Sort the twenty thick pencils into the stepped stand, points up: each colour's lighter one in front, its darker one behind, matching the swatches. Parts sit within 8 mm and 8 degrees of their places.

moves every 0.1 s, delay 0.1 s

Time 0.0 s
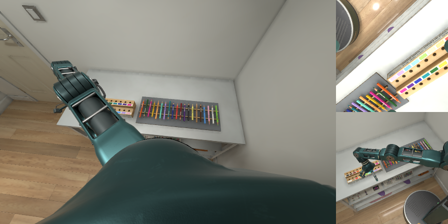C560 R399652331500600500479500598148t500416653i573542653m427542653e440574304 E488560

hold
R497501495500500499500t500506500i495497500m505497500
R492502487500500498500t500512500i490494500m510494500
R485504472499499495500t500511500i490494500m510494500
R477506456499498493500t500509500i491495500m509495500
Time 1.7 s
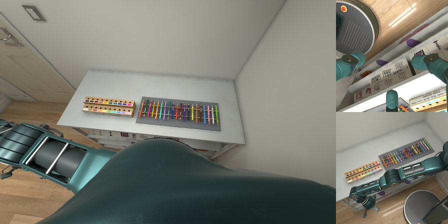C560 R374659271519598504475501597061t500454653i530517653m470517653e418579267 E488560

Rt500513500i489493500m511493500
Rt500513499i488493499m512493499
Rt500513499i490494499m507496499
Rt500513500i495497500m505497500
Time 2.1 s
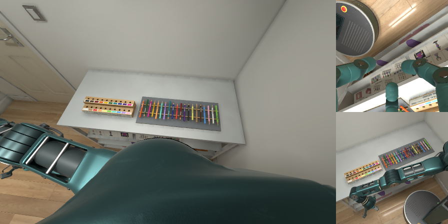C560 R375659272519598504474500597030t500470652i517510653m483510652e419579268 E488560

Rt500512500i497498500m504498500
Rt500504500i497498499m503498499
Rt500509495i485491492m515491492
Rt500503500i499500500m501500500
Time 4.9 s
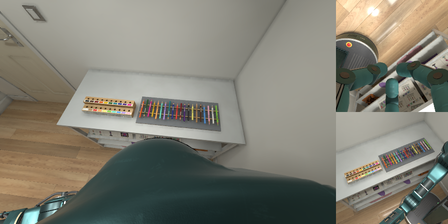C560 R369658207497599514479486597015t500484653i514508652m487508652e430612229 E488560

B500500494
B501500487
B501500481
B502500476
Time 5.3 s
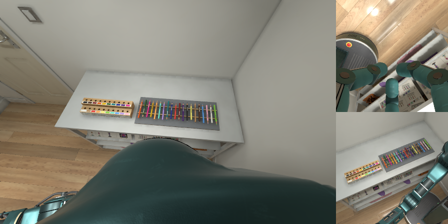C560 R369658207497599514479486597015t500484653i514508652m487508652e430612229 E488560

R500499501 B502500470
B502500464
R500500501 B502500459
B503500455
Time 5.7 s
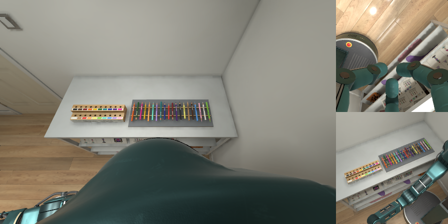C560 R368658207497599514479486597015t500484653i514508652m487508652e430612228 E488560

B503500450
B504500445
R501500501 B504500441
B504500437
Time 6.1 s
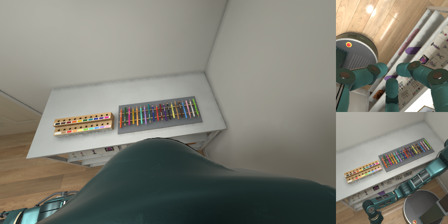C560 R369658207497599514479486597015t500484653i514508652m487508652e430612229 E488560

B504500433
B504500429
R500499501 B505500426
B505500424
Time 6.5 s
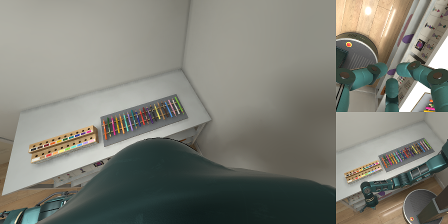C560 R369658208498599514479486597015t500484653i514508652m487508652e430612229 E488560

B505500421
B505500420
B505500418
B505500416
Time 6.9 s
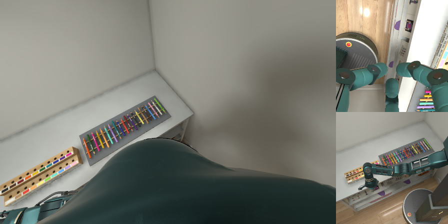C560 R369658208498599514479486597015t500484653i514508652m487508652e430612229 E488560

B506500415
B506500415
B505500414
B505500415
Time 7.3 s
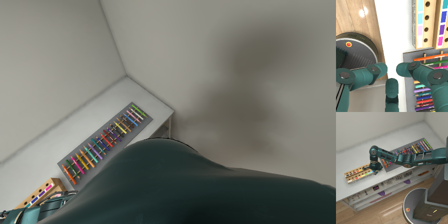C560 R369658208498599514479486597015t500484653i514508652m487508652e430612229 E488560

B506500417
B506500417
B505500418
B505500421
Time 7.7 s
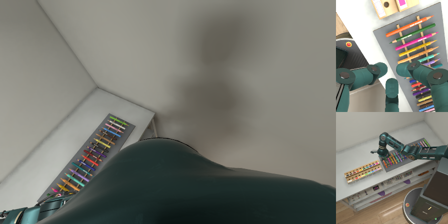C560 R369658208498599514479486597015t500484653i514508652m487508652e430612227 E488560

B505500425
B505500427
B505500430
B504500433
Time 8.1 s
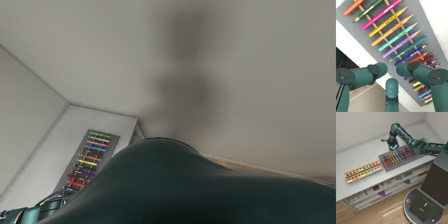C560 R369658208498599514479486597015t500484653i514508652m487508652e430612229 E488560

R500500500 B504500437
B504500442
R500500499 B504500447
B503500451
